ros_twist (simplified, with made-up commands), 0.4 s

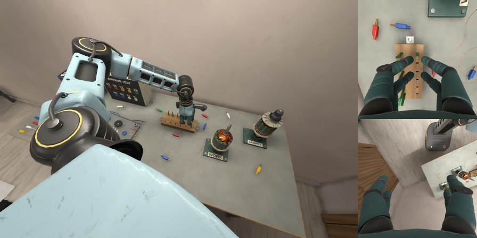R 273 -387 589, 0 0 -100, 0 100 0, 112, tips 19 -66 131, 19 66 131, -19 66 131, -19 -66 131. L 432 280 87, 5 -11 -99, -91 -42 0, 14, tips 19 15 131, 19 -15 131, -19 -14 131, -19 15 131. Base. Head 42 54. Camera 106 49 648, 43 39 -81, 67 -74 0

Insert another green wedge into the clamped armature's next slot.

right_twist: {linear: {x: 0.000, y: 0.000, z: 0.000}, angular: {x: 0.00, y: 0.00, z: 0.00}}
right_gripper: {position: 0.112}
right_thumb: {thumb_x: 0.000, thumb_y: 0.000, thumb_z: 0.000}
right_index: {index_x: 0.000, index_y: 0.000, index_z: 0.000}
right_middle: {middle_x: 0.000, middle_y: 0.000, middle_z: 0.000}
right_ring: {ring_x: 0.000, ring_y: 0.000, ring_z: 0.000}
left_twist: {linear: {x: 0.000, y: -0.002, z: -0.029}, angular: {x: 0.00, y: 0.00, z: 0.00}}
left_gripper: {position: 0.014}
left_thumb: {thumb_x: 0.000, thumb_y: 0.000, thumb_z: 0.000}
left_index: {index_x: 0.000, index_y: 0.000, index_z: 0.000}
left_middle: {middle_x: 0.000, middle_y: 0.000, middle_z: 0.000}
left_ring: {ring_x: 0.000, ring_y: 0.000, ring_z: 0.000}
cmd_vel: {linear: {x: 0.000, y: 0.000}, angular: {z: 0.000}}
head: {pan: 0.00, tilt: 0.00}
